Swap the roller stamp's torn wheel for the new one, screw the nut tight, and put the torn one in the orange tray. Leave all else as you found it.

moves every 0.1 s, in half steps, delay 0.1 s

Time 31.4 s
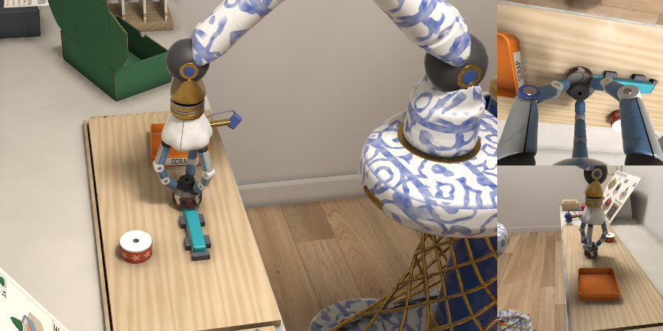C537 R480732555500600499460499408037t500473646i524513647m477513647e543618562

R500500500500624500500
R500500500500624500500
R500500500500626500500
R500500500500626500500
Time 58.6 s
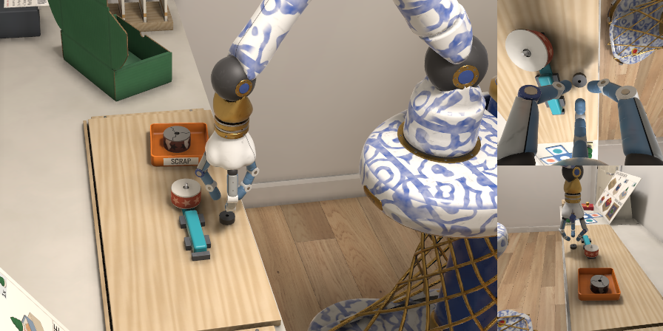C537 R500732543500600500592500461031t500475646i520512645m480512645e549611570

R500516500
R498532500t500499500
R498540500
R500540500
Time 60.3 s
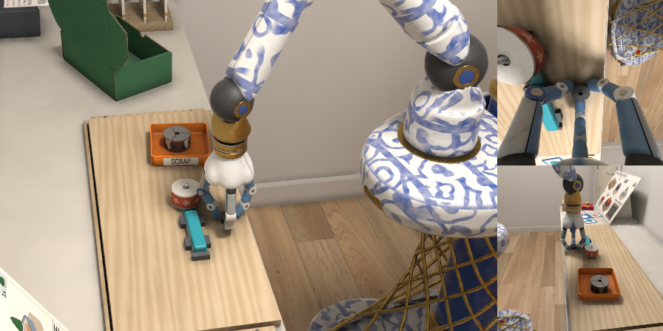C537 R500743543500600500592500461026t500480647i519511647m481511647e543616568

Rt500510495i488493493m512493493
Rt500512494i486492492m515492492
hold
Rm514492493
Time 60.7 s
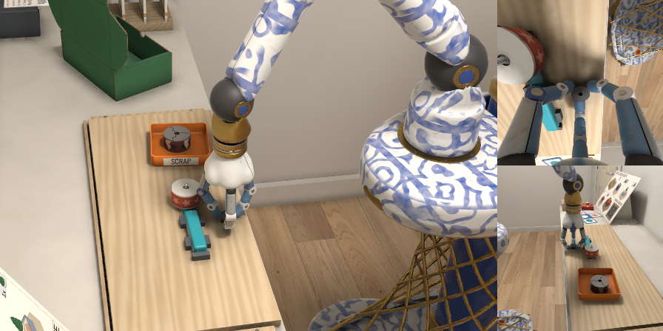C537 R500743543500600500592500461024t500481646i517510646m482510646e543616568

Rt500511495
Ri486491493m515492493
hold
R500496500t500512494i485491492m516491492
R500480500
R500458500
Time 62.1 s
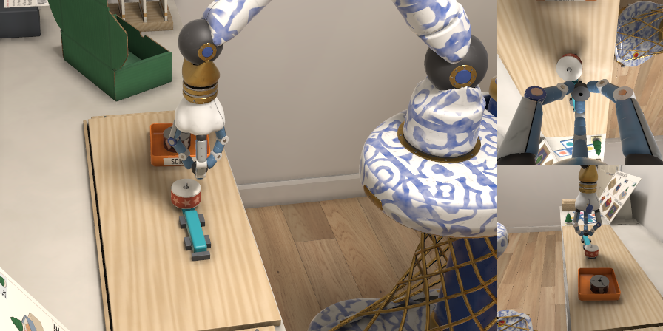C537 R483721554501600499592499461023t500481646i517511646m482510646e546612576

R477502514
R490500505
R498500502
hold
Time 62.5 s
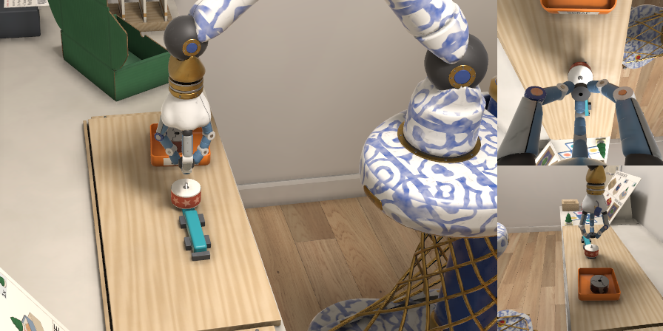C537 R479722556500600499592500461023t500481646i517511646m482510646e544614576

hold
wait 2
R500508498
R500518498
R500528498
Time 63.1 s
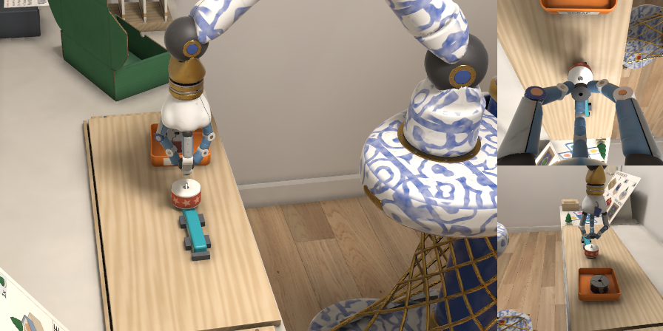C537 R479723556500600500592500461023t500481646i517511646m482510646e543615576

R500532498
R500528498t500512495i485490492
R500520500
R500510500
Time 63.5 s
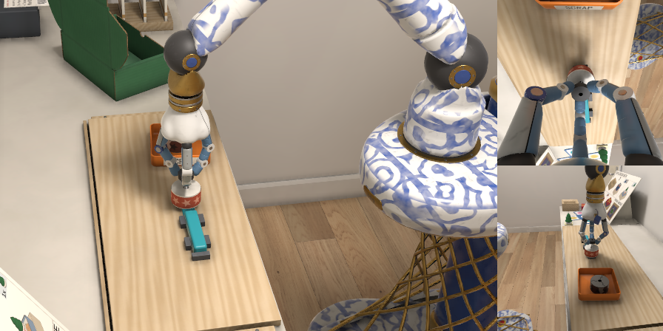C537 R479729555500600499592500461023t500481646i517510646m482510646e541617576

R500504500
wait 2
R502500500
hold
R500500500
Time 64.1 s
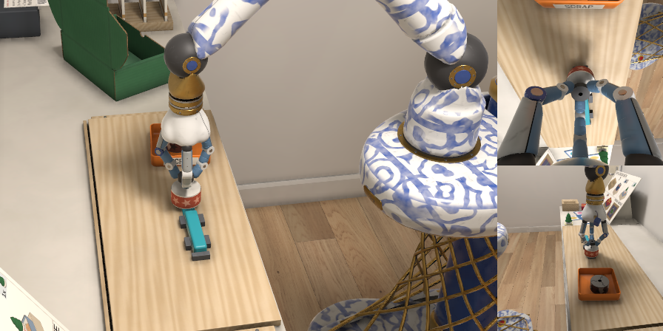C537 R479730555500600499592500461023t500481646i518510646m482510646e541617576

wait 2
R500500500
R500502500
R500506500
R500508500
R500510500
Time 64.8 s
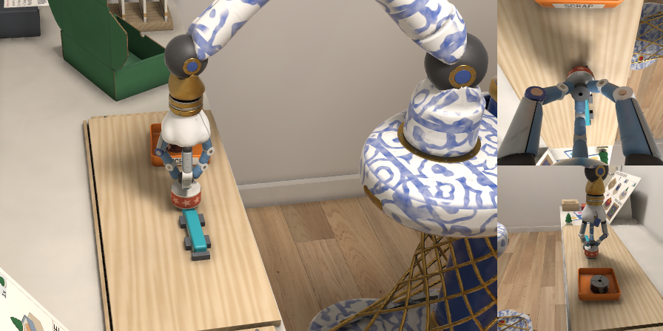C537 R479731555500600499592500461023t500481646i518510646m482510646e540618576

R500510500
hold
hold
R500502500500522500500
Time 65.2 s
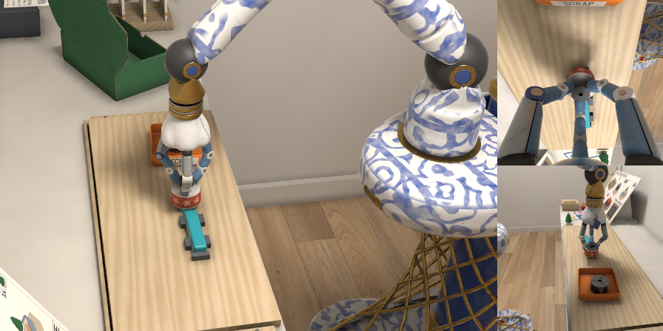C537 R479732555500600499592500461023t500481646i518510646m482510646e539618576

R500502500500548500500
R500502502500580500500
R500502502500606500500
R500502502500620500500
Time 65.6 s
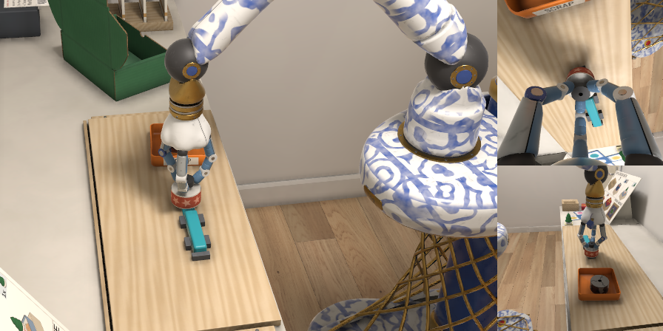C537 R480732555500600499569500427023t500481646i518510646m483511646e540618572

R500502502500622500500
R500502502500622500500
R500502500500622500500
R500502500500624500500i483491491m514489492e507504455
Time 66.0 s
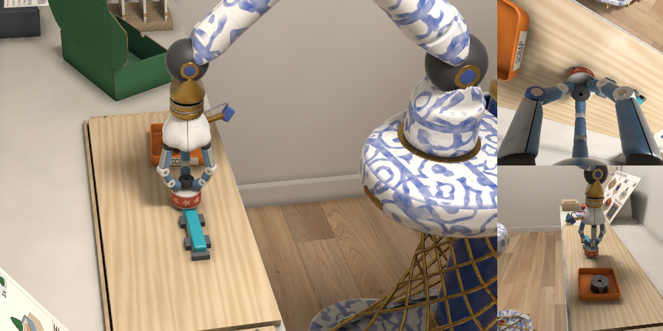C537 R480732555500600499478499402023t500481646i518510646m483511646e542618565

R500502500500622500500
R500502500500622500500
R500502500500622500500
R502502500500622500500
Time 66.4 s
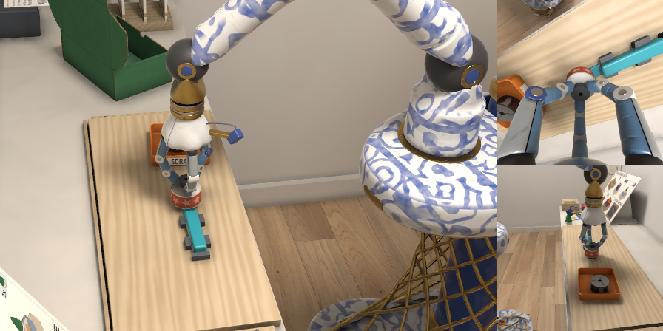C537 R480732555500600499417499444023t500481646i518510646m482510646e543619557

R502502500500622500500
R500502500500622500500
R500500500500622500500
R500502500500622500500
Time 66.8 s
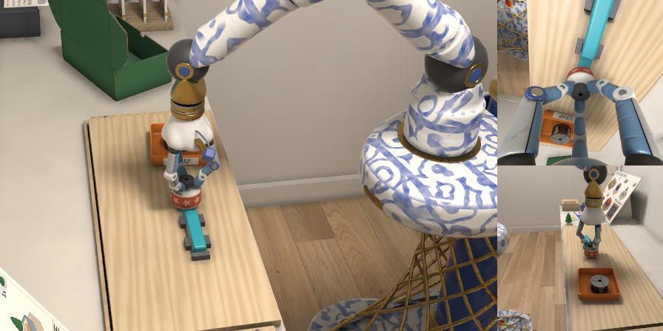C537 R480732555500600499404500527023t500481646i517510646m482509646e545621549

R500502500500622500500e506520457
R500500498500622500500
R500502498500622500500
R500502500500622500500
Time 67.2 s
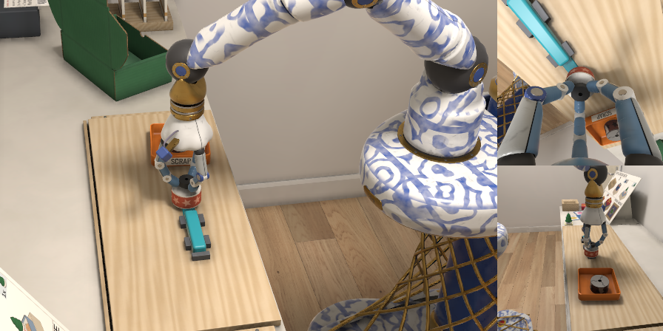C537 R480732555500600499459501591023t500481646i517510646m482509646e546624541

R498500500500620500500
R498500500502620500500
R498500500502620500500
R500502500500620500500e504530461
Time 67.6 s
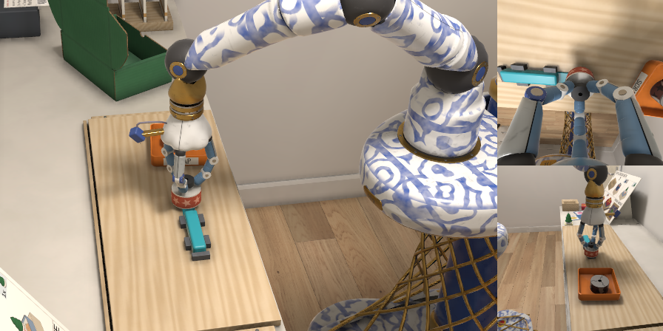C537 R480732555500600500552500585023t500481646i517510646m482509646e547629535

R500502500500612500500t500509496i488493494m512493494
R500500500500570500500t500503499i496498499m504498499
R498500500500518500500t500499500i501500500m499500500
R500498500500454500500t500499500i501501500m499500500
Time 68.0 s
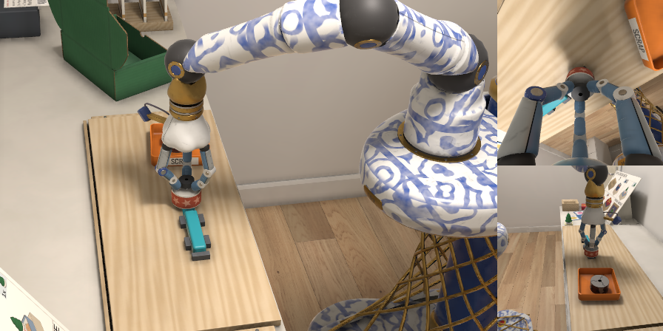C537 R480732555500600499588501548025t500480647i518511646m482510646e547633530

R500496502500404500500t500498500i501501500m499500500
R500496502500380500500t500498500i502501500m498501500
R500498502500376500500t500495500i504502500m496503500
R500498500500376500500t500495500i504501500
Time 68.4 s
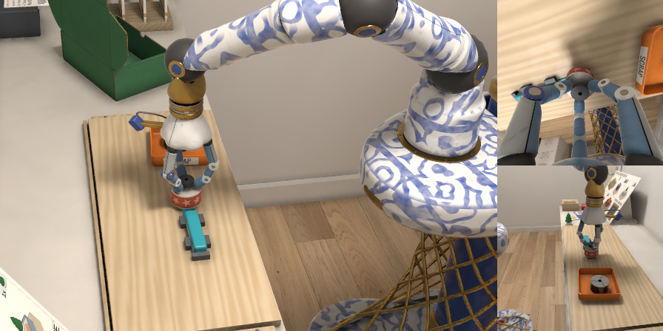C537 R480732555500600499540500592030t500477647i520512646m479511647e546627537

R500498500500376500500m498502500e497478532
R500500500500374500500
R500500500498374500500m500501500
R500498500498376500500
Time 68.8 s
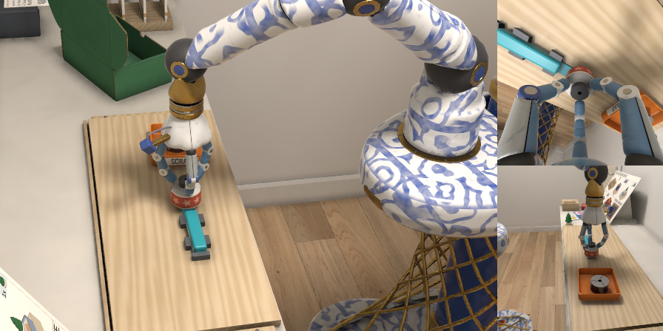C537 R480732555500600500453500588037t500473647i523513647m477513647e545623544

R500500502500376500500
R500500500500376500500i500501500
R500500500500376500500e495490533
R500498502500376500500
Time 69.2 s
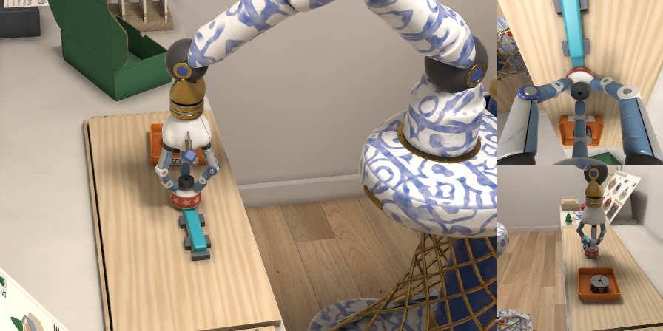C537 R480732555500600500402500518038t500473647i523513647m477514647e544620552

R500500500500374498500
R500500500500376498500
R500500500500376500500
R500500500500376500500
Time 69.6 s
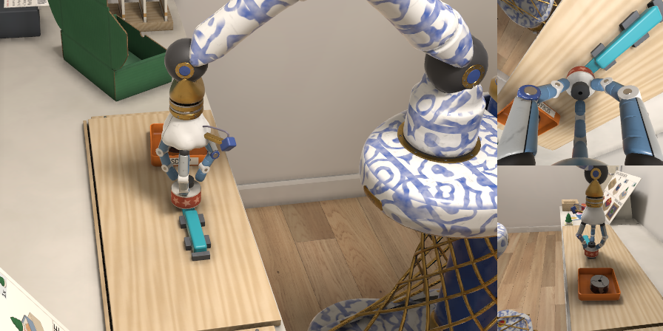C537 R480732555500600500424500435038t500473647i523514647m477514647e543618559

R500498500500376500500
R500500500500376500500
R500500500500376500500e493498531
R500500500500376498500
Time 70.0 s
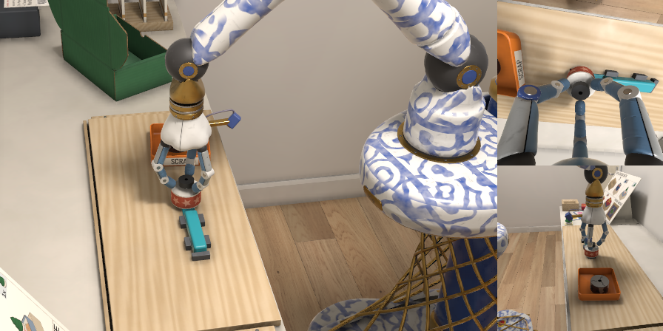C537 R480732555500600500504500400038t500473647i523514647m477514647e541617567

R500500500500376498500t500503500i498498500m502499500
R500500502498376500500t500506500i496497500m504497500
R500500500498384500500i496497500
R500500500500424500500t500506500i496498500m504497500
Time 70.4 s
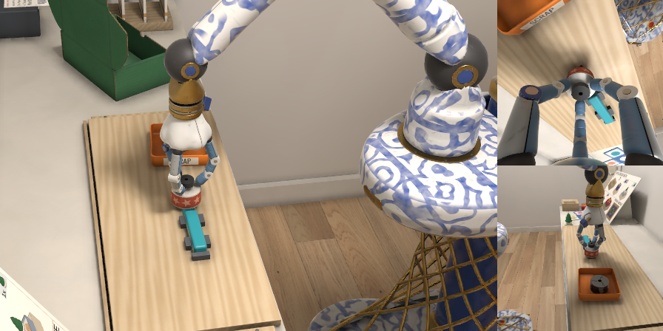C537 R480732555500600499586500448030t500478647i520511647m480511647e540618575

R500500500500470500500t500506500i495498500m505498500
R500500500500494500500t500506500i498499500m505498500
Rt500503498i496497498m505498498
Rt500508495i489493494m511494494
